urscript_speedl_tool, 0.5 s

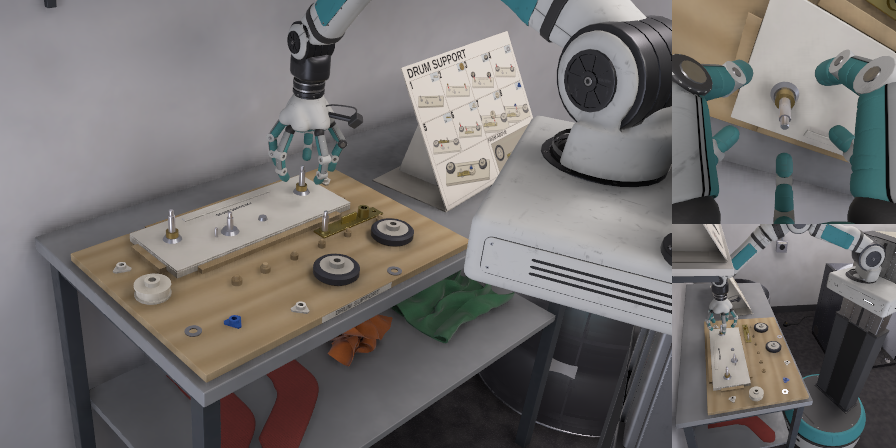R -19 659 1370, -1 100 1, -97 -1 -24, 91, tips 0 -53 147, 50 -16 146, 31 43 147, -32 44 147, -51 -16 147. Base. Camera 748, 3 50 87, 100 -7 0

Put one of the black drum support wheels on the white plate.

speedl(in_tool([0.122, -0.078, -0.038, -0.16, -0.51, 0.05]), a=5)
rq_move(108)
set_thumb([0.000, 0.000, 0.000])
set_index([0.000, 0.000, 0.000])
set_middle([0.000, 0.000, 0.000])
set_ring([0.000, 0.000, 0.000])
set_little([0.000, 0.000, 0.000])
set_base([0.000, 0.000, 0.000])
